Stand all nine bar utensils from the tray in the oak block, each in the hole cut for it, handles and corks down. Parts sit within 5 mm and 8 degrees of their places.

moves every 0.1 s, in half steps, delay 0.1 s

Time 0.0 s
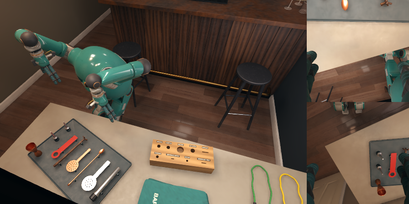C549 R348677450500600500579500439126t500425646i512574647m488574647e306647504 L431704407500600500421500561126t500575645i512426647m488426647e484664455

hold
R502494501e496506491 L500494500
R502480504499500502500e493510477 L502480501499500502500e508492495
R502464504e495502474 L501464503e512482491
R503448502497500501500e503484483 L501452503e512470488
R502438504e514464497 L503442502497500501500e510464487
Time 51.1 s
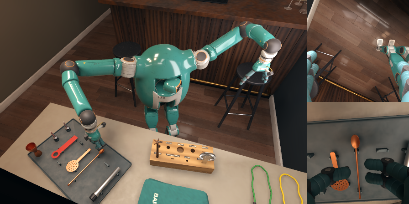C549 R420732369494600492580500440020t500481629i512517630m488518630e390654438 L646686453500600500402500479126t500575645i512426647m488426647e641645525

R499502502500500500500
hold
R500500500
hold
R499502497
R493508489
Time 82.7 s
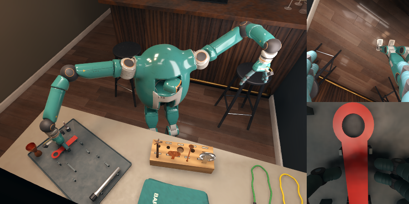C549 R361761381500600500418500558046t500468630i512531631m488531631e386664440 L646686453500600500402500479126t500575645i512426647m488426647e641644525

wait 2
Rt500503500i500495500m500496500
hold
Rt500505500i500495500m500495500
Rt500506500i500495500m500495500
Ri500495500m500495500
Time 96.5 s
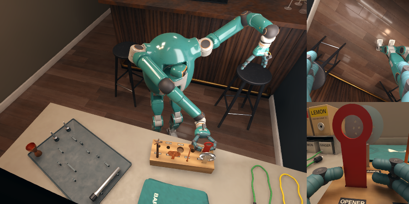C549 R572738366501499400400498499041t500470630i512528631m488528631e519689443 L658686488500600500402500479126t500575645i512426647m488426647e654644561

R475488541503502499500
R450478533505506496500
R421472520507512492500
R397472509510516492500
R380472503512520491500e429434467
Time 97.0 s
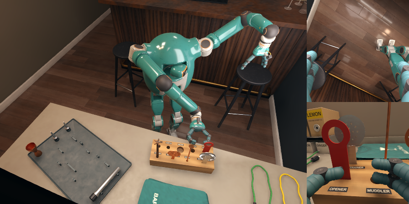C549 R562734374497502400400501503040t500471630i512527631m488528631e513678438 L658686489500600500402500479126t500575645i512426647m488426647e654644561

R371474502515524490500
R367478500517526491500
R367482500520528491500
R365488504520530491500
R369490506520532493500
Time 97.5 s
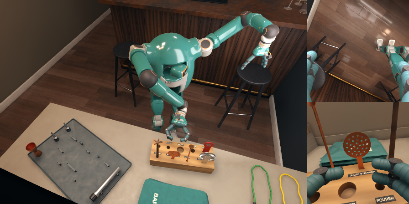C549 R527729375477518404403507524040t500471630i512527631m488528631e490663430 L658686488500600500402500479126t500575645i512426647m488426647e654644561

R370494507519534495500
R369496508520536498500e421472504
R368500510518536501500e425476509
R370500511517536503500e428484511
R371504514514538504500
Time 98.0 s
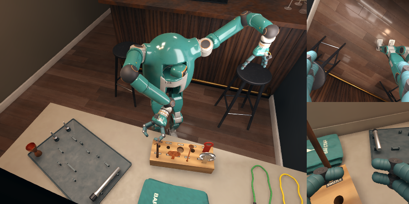C549 R488728378448535422417503556040t500471630i512527631m488528631e463654431 L658686488500600500402500479126t500575645i512426647m488426647e654644561

R371508517514540508500
R371508517510540511500
R372508519506540513500
R371512521505542515500
R373512522502542515500e466518506
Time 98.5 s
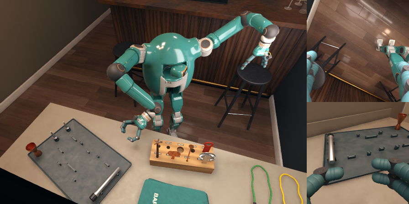C549 R452730384421536450444490582040t500471630i512527631m488528631e448657434 L658686488500600500402500479126t500575645i512426647m488426647e654644561

R374514525499540518500e469520505
R374514528496540519500
R373518529494540518500
R372516531493540516500
R373518534491538515500
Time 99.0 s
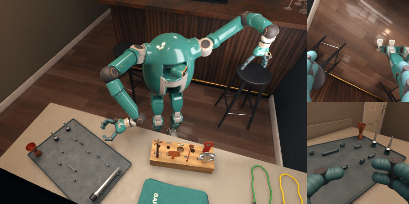C549 R417733392404521483480486597040t500471630i512527631m488528631e438664435 L658686488500600500402500479126t500575645i512426647m488426647e654644561

R376518536491536515500
R379518540491534515500
R383518540490530513500
R396516538490524508500e459534522
R409512536491520507500e462528521
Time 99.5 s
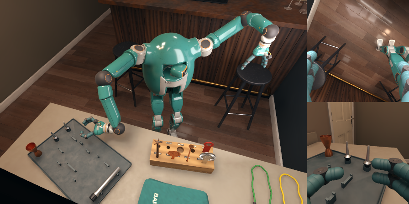C549 R384737403401508513513495599040t500471630i512527631m488528631e428674440 L658686488500600500402500479126t500575645i512426647m488426647e654644561

R425508532494516506500e471520518
R440508527495512504500
R458504519
R473504514
R486502508500500500500e484506511
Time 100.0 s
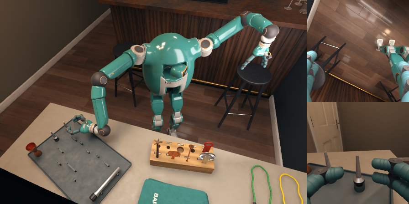C549 R368739410403505524524500597040t500471630i512527631m488528631e423677443 L658686488500600500402500479126t500575645i512426647m488426647e654644561

R493500503e487508511
hold
R500500500
hold
hold
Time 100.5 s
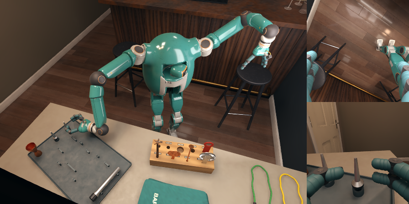C549 R366739412403505524524500597040t500471630i512527631m488528631e420678445 L658686488500600500402500479126t500575645i512426647m488426647e654644560

R488506500t500504500i500495500m500496500
R475514504t500505500m500495500
R465522505i500495500m500495500
R462526505t500503500i500495500m500495500
R466524506t500502500m500495500e487528511
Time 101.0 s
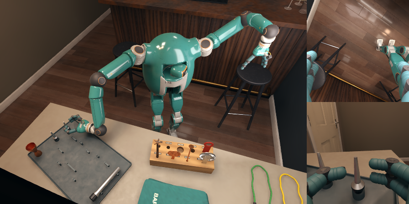C549 R360743412403505524524500597031t500475630i512523631m488524631e420682445 L658686488500600500402500479126t500575645i512426647m488426647e654644561

R473520507t500502500
R478516506t500503500m500498500
R487510502t500501499i500498499m500498499
R495506501t500502500i500500499m500499500
Rt500502499i500498499m500498499
